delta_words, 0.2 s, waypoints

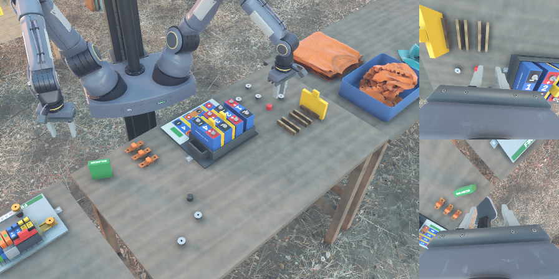R -499 997 987, 0 100 0, -100 0 -1, 57. L 277 1045 1260, 0 100 0, -77 0 -64, 27. Base. Camera 1213, 0 72 69, 100 0 0

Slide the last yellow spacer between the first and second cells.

R right 0 L right 54 down 6 away 21 tipaway 0 open 3 B500500500
